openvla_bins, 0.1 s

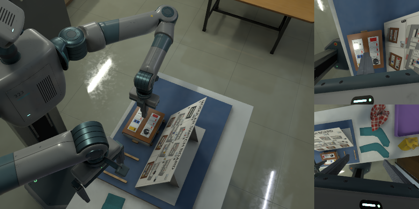R -158 224 873, -3 56 83, -65 62 -44, 128. L -61 48 1423, -3 56 83, 90 37 -22, 0. Base. Camera 2133, 3 -56 -83

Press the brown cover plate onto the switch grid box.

128 128 128 128 128 128 255 132 115 127 128 128 128 80 128 128 128
